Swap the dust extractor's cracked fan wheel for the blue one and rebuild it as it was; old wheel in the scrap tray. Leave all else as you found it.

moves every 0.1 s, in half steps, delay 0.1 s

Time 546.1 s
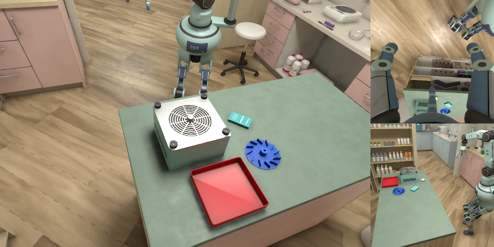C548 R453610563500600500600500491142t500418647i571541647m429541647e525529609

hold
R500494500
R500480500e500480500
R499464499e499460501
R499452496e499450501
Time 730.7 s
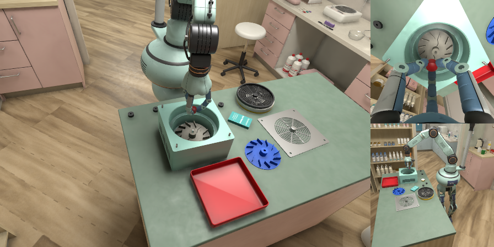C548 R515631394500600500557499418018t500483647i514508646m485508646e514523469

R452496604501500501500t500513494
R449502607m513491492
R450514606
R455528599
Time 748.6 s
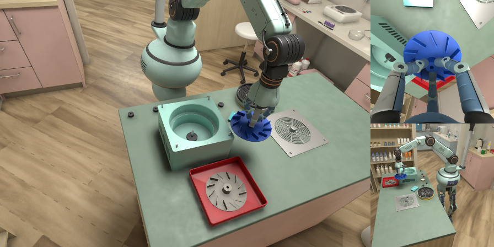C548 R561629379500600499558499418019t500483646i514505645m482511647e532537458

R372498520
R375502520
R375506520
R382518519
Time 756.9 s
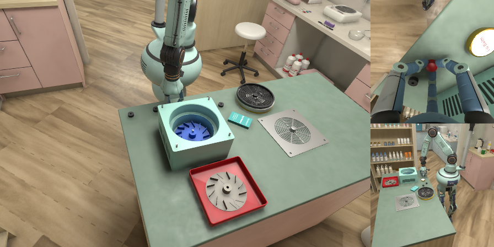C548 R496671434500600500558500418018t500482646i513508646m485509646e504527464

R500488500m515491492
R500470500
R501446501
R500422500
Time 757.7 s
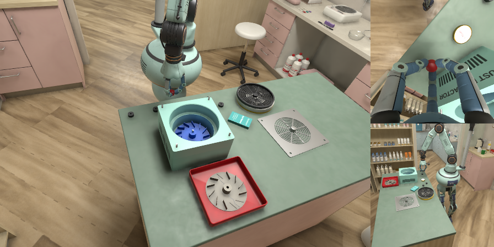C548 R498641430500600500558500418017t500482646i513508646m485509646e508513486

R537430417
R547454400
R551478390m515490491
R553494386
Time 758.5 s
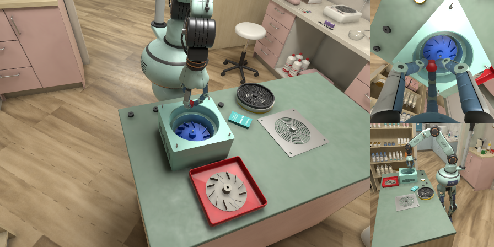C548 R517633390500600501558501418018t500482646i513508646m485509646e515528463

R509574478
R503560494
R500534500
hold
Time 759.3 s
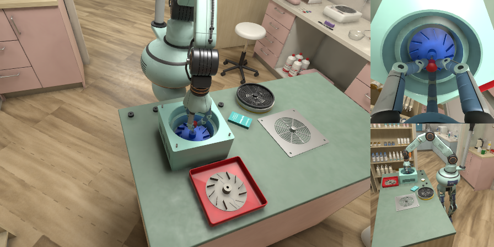C548 R519647385500600500558500418018t500482646i513508646m485509646e516534457

R501534501
R501536501
R500528500
R500516500
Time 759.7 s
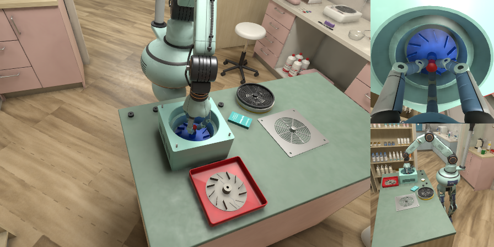C548 R519654385500600500558500418018t500482646i513508646m485509646e516537454

R500506500
hold
hold
R500504500
R500508500t500510496i488493494m511492494
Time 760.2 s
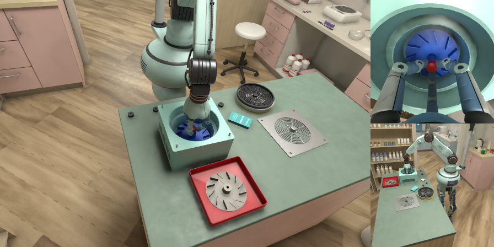C548 R519655386500600500558500418018t500482646i513508646m485509646e516538454

R500506500t500503499i496497498m504497498
Rt500499500i501501500m499501500
Rt500497500i503502500m498502500
Rt500495500i504503500m496503500
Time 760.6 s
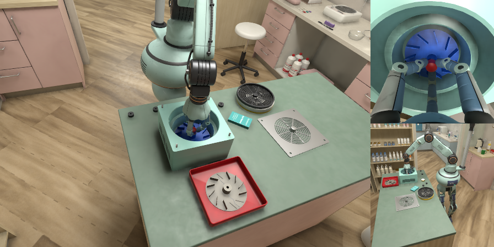C548 R519656386500600500558500418021t500481647i515509647m484509646e516538453

Rt500494500i507504500m495503500
Rt500496500m496502500
Rt500499500i504502500
hold
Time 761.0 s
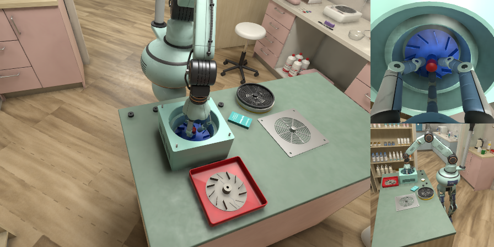C548 R519656386500600500558500418033t500475647i521512647m479512646e516538453

hold
R500490500
R499480499
R499476499
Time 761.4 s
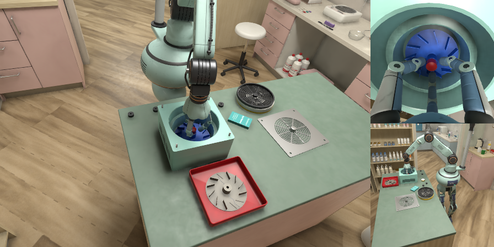C548 R519654385500600500558500418033t500476647i521513647m479512646e516537454

R499480499
R500488500
hold
hold
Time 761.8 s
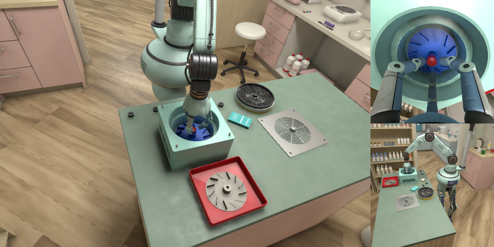C548 R519651385500600500558500418033t500476647i521513647m479512646e516536455

Rt500505500i496497500m504498500
hold
Rt500505500i496497500
Rt500505500i495498500m504498500
Rt500505500i495498500m504498500
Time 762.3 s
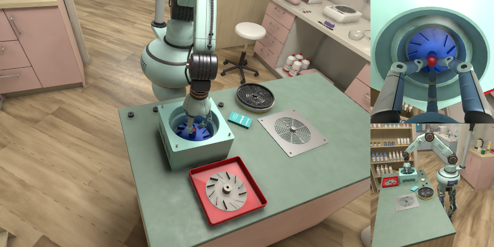C548 R519651385500600500558500418024t500481647i518510647m482511646e516536455

Rt500505500i495498500m504498500
Rt500505500i495497500m504497500
Rt500505500i496497500m504497500
Rt500505500i496497500m504497500
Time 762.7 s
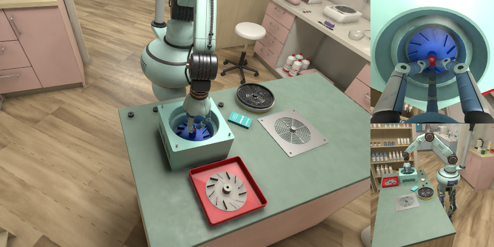C548 R519651385500600500558500418011t500488647i512507647m487508647e516536455

Rt500505500i495497500m504498500
Rt500505500i495497500m504498500
Rt500505500i495497500m504498500
Ri495497500m504497500
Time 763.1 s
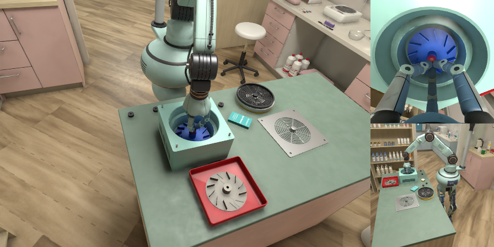C548 R519651385500600500558500418001t500493647i507505648m491505647e516536455

R500504500m505497500
R500510500t500504498i496497497m503498498
Rt500506497i493496496m505497497
Rt500509495i489494493m508495494
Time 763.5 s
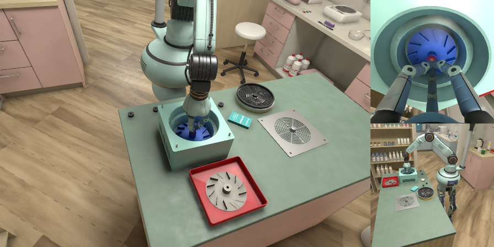C548 R519652385500600500558500418000t500493648i507504648m493504647e516536455

Rt500509496m508495495
hold
hold
R499510499
R499514499
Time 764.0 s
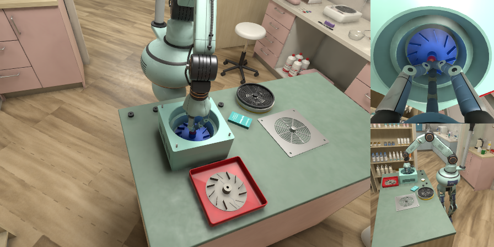C548 R519652385500600500558500418000t500495647i506505648m493505647e516536455

R499518499
R499524499
R499528499
R499532499
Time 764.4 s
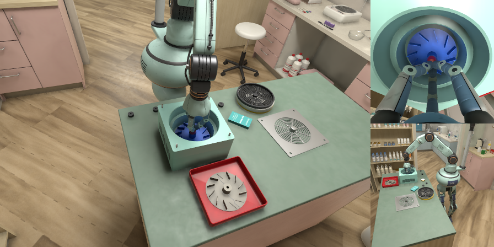C548 R519652385500600500558500418000t500495647i506505648m493505647e516537454

hold
hold
R499522499
R499514499
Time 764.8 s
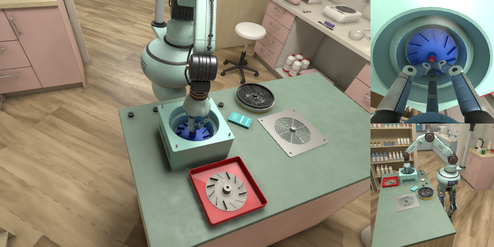C548 R519652386500600500558500418000t500495647i506505647m493505647e516537454

R499508499
R499504499
hold
hold
R499492499t500505497i492494495m506496496
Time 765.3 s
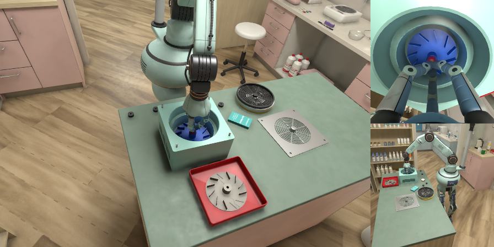C548 R519652385500600500558500418000t500495647i506505648m493505647e516536455

R499478499t500495499i502499498m497500499
R500452500t500484500i512505499m488506500
R503432503t500481499i515508499m486508500
R512420513t500485500
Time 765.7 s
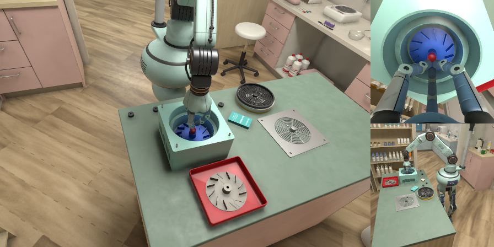C548 R519643385500600500558500418017t500482647i514508646m485508646e516532459

R530418527
R557446550
R582480571
R593496580m499500500
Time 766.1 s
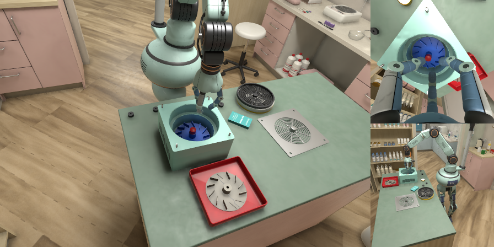C548 R530631396500600500558500418033t500475647i521512646m479513646e521523470

R594498582
R593500583
R593500583
R596500583
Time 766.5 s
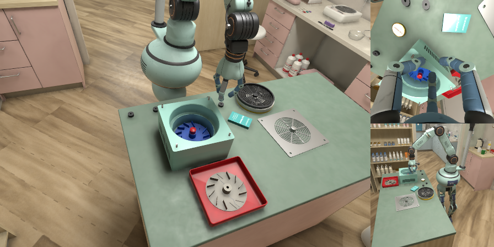C548 R550631413500600500558500418034t500475647i521513646m478512646e528518482

R596500583
R594502582
R592502579
R592508579
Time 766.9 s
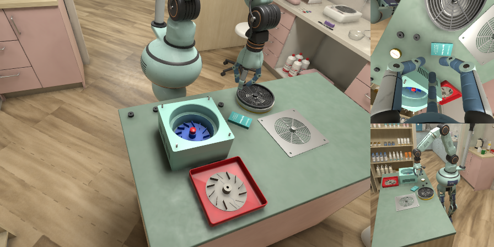C548 R571631431499600500558500418034t500475647i521513646m478512646e535516491

R592516579
R589534579
R581552570
R563578554
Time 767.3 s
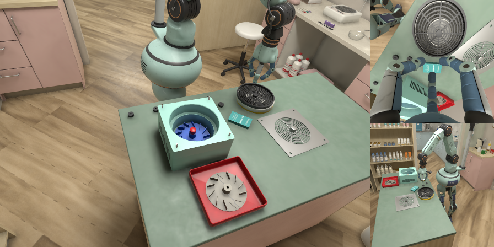C548 R590638448499600500558500418034t500475647i521513646m478512646e544518496

R544596536
R522588518
R507566505
R500536500
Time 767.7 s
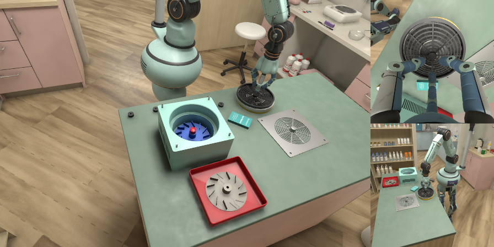C548 R596656453499600500558501418034t500475647i521513646m478512646e555526491

hold
hold
hold
hold
R500516500
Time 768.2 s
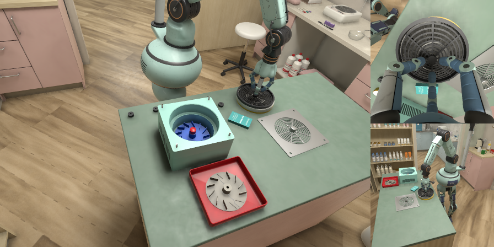C548 R596657453500600500558500418034t500475647i521513646m478512646e555526490

R500534500
R501538499
R501530499
R500516500
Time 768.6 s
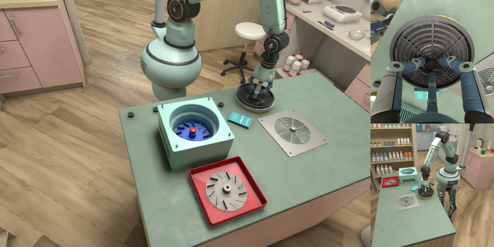C548 R596664453500600500558500418034t500475646i521512646m478512646e559530488

hold
Rt500504500i497498500m504498500
hold
Rt500504500
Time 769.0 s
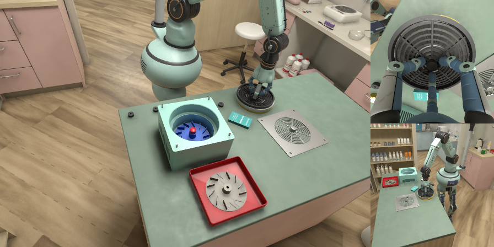C548 R596664453500600500558500418030t500477646i520512646m480512646e559530488

Rt500504500i497498500m503498500
Rt500504500i497498500m503498500
Rm503498501
Rt500504501i497498501m503498501
Rt500504501i497498501m503498501
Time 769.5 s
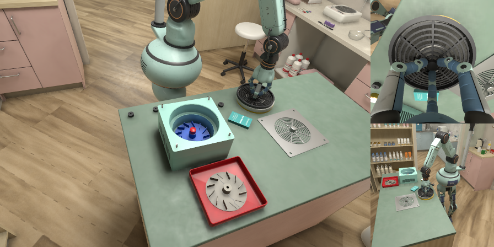C548 R596664453500600500558500418021t500481647i516509646m484509646e559530488

Rt500499500i496498500m499501500
Rt500503498i497498498m504498498
Rt500507496i492495495m509494495
Rt500512495i488493493m514492493
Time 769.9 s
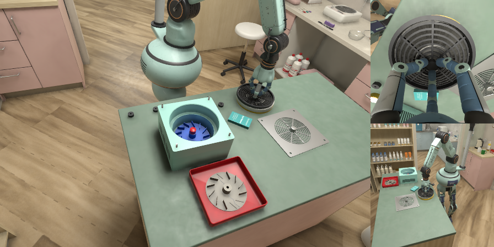C548 R596664453500600500558500418020t500481646i515509646m484509646e559530488

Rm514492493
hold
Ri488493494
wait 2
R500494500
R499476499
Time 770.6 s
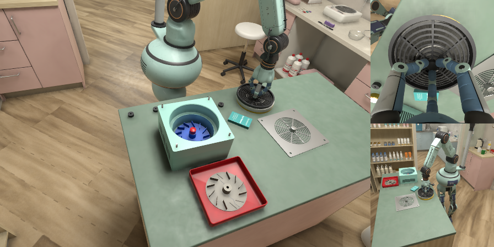C548 R596663453500600500558500418018t500483646i515508646m485509646e559530488

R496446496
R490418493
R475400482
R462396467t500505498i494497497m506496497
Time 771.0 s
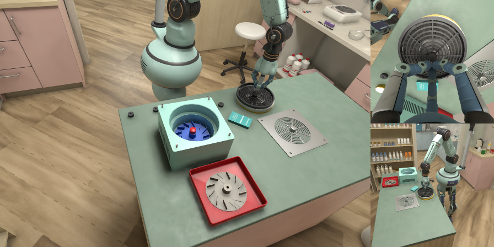C548 R593647451500600500558500418000t500491643i507503642m494503642e550522493

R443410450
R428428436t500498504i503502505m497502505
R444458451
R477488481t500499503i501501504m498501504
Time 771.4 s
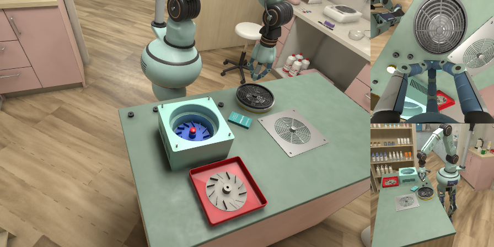C548 R581632440501600500558500418004t500490646i509505646m492504645e538516495

Rt500504501i497499501m502499501
Rt500505500i495498500m504498500
R504508504500500500500t500488500i511506500m489507500
R514524512t500483500i514508500m486508500
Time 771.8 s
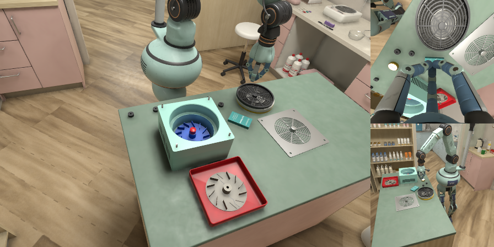C548 R581632440500600500558500418003t500491647i508505647m492505647e539516494

R525540521i514508499
R532550525
R531552528
R531552528i501501500
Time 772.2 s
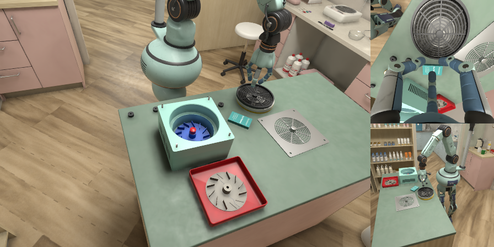C548 R587642445500600500558500418033t500475647i521512646m479512647e545519492

R531554528
R531554528
R529548525
R525540521
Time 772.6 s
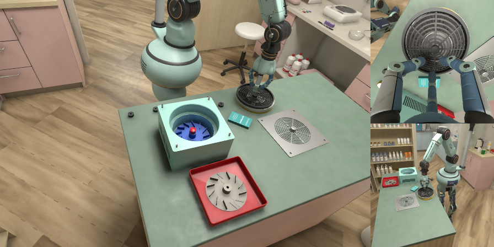C548 R593654451500600500558500418034t500475647i522513646m479512647e553525491

R516526515
hold
hold
hold
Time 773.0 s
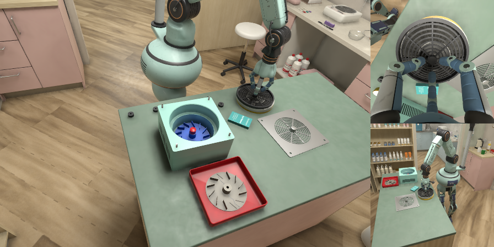C548 R595657453500600500558500418034t500475647i522513646m479512647e555526490

R500500500
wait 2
R501516499
R501532499499500501500
R501536499
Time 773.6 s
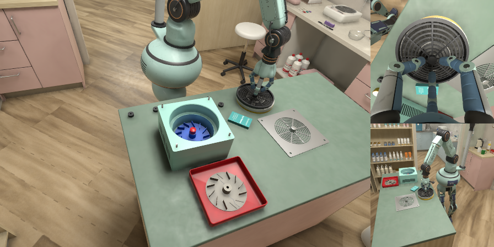C548 R595659453500600500558500418034t500475647i522513646m479512647e557528489

R500530500
R499516499
hold
Rt500505500i496498500m505497500
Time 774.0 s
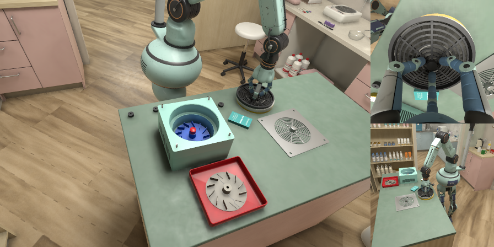C548 R595664453500600500558500418034t500475647i522513646m479512647e559530488

hold
R500506500t500506500i496498500
Rt500505500i496498500m505497500
Rt500505500i496497500m504497500
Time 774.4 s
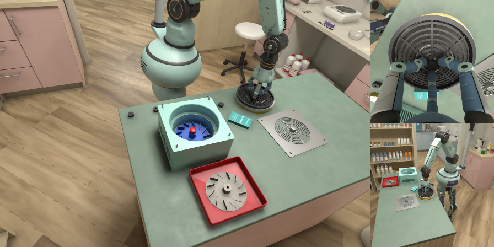C548 R595664453499600500558500418025t500480647i518511646m483510647e559530488

Rt500505500m505497500
Rt500501500i496497500m500500499
Rt500503499i497498499m504498498
Rt500507496i492496495m509494495
Rt500511495i488493493m515491493
